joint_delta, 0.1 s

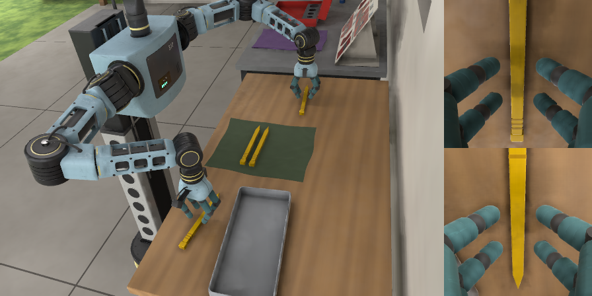R joints 114 91 -126 127 -97 81 44, 353 -355 35, 0 0 -100, -99 12 0, 30, tips 19 -23 131, 19 23 131, -19 23 131, -19 -23 131. L joints 95 57 -107 90 -87 77 38, 509 314 35, 0 0 -100, 100 8 0, 30, tips 19 23 131, 19 -23 132, -19 -23 131, -19 23 131. Torso joints 676. Base. Camera 730 -938 797, -34 70 -62, 93 35 -11

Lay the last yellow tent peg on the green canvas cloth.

R483491489495487473506501t500501500i500500500m500500500r500500500 L486499496499491483502500i500500500m500500500r500500500 B500500500
